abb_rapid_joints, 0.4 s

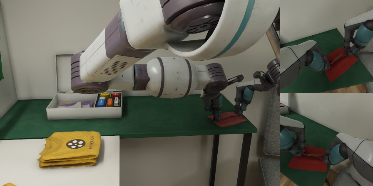R joints 35 89 -63 131 7 -37 104, 450 -372 32, 7 26 -96, 98 -22 1, 0, tips 20 47 154, 25 63 155, 9 56 80. L joints 78 13 -102 112 20 -73 102, 462 -255 21, -10 -26 -96, -97 25 3, 0, tips 22 -48 154, 25 -66 155, 9 -54 83. Torso joints 516. Base. Camera -345 500 519, 84 -41 -35, -44 -90 -1
T_ROB_R: MoveAbsJ [34.8,89.3,-63.0,130.7,6.6,-36.9,104.0], vmax, fine, tool0;
T_ROB_R: g_MoveTo 0.0;
T_ROB_R: Set_thumb [20.4,47.0,154.3];
T_ROB_R: Set_index [25.2,63.1,154.7];
T_ROB_R: Set_middle [8.6,55.5,80.0];
T_ROB_L: MoveAbsJ [78.3,13.0,-101.6,112.5,19.5,-73.4,102.3], vmax, fine, tool0;
T_ROB_L: g_MoveTo 0.0;
T_ROB_L: Set_thumb [21.7,-47.7,154.0];
T_ROB_L: Set_index [25.3,-65.8,155.4];
T_ROB_L: Set_middle [8.8,-54.5,83.3];
Set_torso [515.7];
Set_base [0.0,0.0,0.0];

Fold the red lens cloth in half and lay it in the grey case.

T_ROB_R: MoveAbsJ [34.9,89.7,-62.9,131.1,7.1,-37.0,103.9], vmax, fine, tool0;
T_ROB_R: g_MoveTo 19.9;
T_ROB_R: Set_thumb [21.5,29.8,153.1];
T_ROB_R: Set_index [22.5,86.6,155.5];
T_ROB_R: Set_middle [8.6,53.7,92.0];
T_ROB_L: MoveAbsJ [78.6,13.0,-101.1,113.0,20.0,-73.9,102.1], vmax, fine, tool0;
T_ROB_L: Set_thumb [21.8,-54.6,152.1];
T_ROB_L: Set_index [26.3,-58.2,153.5];
T_ROB_L: Set_middle [8.8,-54.5,84.0];
Set_base [-0.1,0.0,0.0];
